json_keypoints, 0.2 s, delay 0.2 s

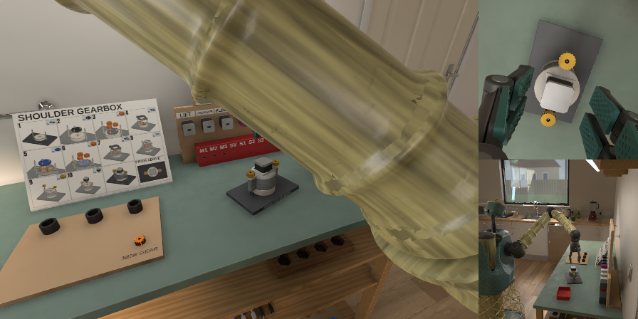R 138 -750 1012, 0 0 -100, -42 91 0, 60. Camera 365 -162 1263, -20 -86 -47, -97 24 -3
{"arm": {"points": [138.4, -750.2, 1132.2, 154.9, -786.2, 1012.1, 121.7, -713.9, 1012.3]}}

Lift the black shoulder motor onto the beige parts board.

{"arm": {"points": [152.8, -739.1, 1101.4, 169.2, -775.1, 981.3, 136.1, -702.7, 981.5]}}
